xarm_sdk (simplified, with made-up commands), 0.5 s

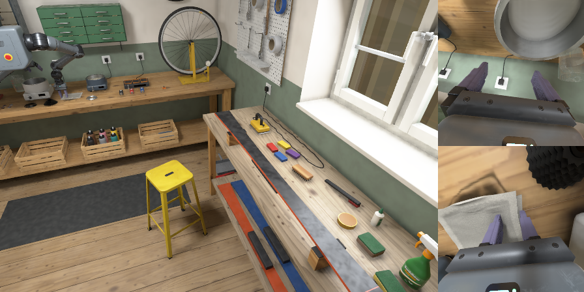R 381 -194 898, 0 0 -100, 8 100 0, 38. L 504 -11 1134, 61 -22 -77, 25 96 -7, 94. Base. Camera -2287 -826 1877, 79 -27 -56, -33 -94 0
right.set_servo_cartesian([381.4, -193.9, 897.6, 180.0, -0.2, 175.5])
right.set_gripper_position(340)
left.set_servo_cartesian([503.7, -11.4, 1133.9, -174.6, 39.8, 168.7])
left.set_gripper_position(850)
base.move(0.0, 0.0, 0.0)

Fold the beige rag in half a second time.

right.set_servo_cartesian([381.4, -193.8, 895.9, 179.9, -0.2, 175.5])
right.set_gripper_position(304)
left.set_servo_cartesian([503.6, -11.3, 1133.9, -174.6, 39.8, 168.7])
base.move(0.0, -0.1, 0.0)
